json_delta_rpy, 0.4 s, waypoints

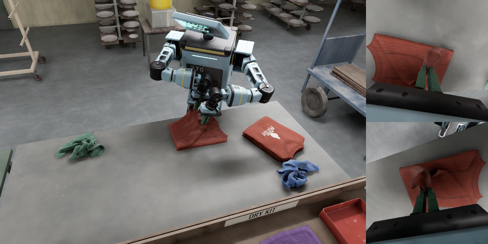R 372 22 973, 15 -20 -97, -54 81 -25, 7. L 499 109 972, 15 -21 -97, 53 -81 26, 7. Base. Camera 1660 314 2004, -72 -21 -66, -30 95 3

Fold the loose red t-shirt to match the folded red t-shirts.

{"right": {"position": {"x": 0.7, "y": -0.2, "z": 0.2}, "grip": 0.05}, "left": {"position": {"x": 0.6, "y": -1.2, "z": -0.1}, "grip": 0.04}, "base": {"forward": -23.8, "left": 37.9, "turn_left": 0.0}}
